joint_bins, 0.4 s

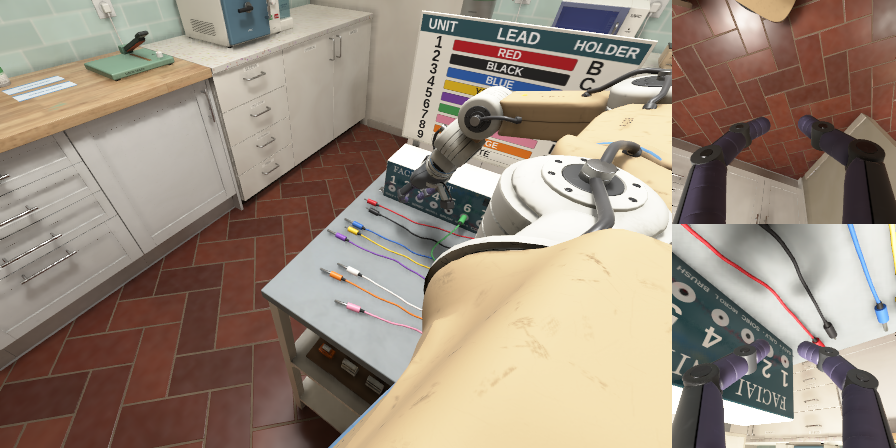R joints 90 108 -106 102 -50 -17 28, 256 -683 91, 35 -29 -89, 63 78 0, 25, tips 0 -21 146, 0 20 146. L joints 126 42 -121 130 -71 10 114, 325 294 188, 8 5 -100, -51 86 0, 25, tips 0 21 146, 0 -20 147. Torso joints 538. Base. Head -55 44. Camera 64 -69 591, 41 -59 -70, -82 -57 0

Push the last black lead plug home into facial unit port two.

123 106 124 98 147 163 74 51 128 128 128 128 128 128 129 128 128 128 128 129 128 51 128 128 128 128 128 128 127 128 128 128 128 128
